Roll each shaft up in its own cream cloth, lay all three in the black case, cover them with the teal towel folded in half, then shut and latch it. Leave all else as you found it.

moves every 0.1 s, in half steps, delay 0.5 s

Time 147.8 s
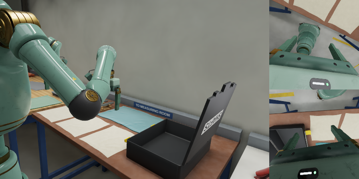C514 R470569443500600500414500551110e465544377 L401562474501600500586499449110e348506524

hold
B502496496
B508487485
B514475473
B519466463
R508504497 B522462458
B521463459
L496498500 B517469466
B511480478
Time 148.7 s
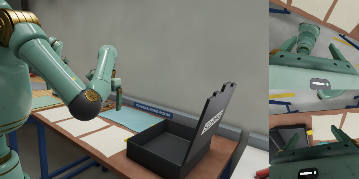C514 R474568439501600500416501554110e467544375 L405561473501600500584499446110e352506524

hold
hold
hold
hold
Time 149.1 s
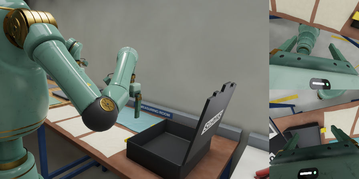C514 R494569424500600500423500563110e478544362 L430562466500600499578500437110e381506523

hold
hold
hold
hold
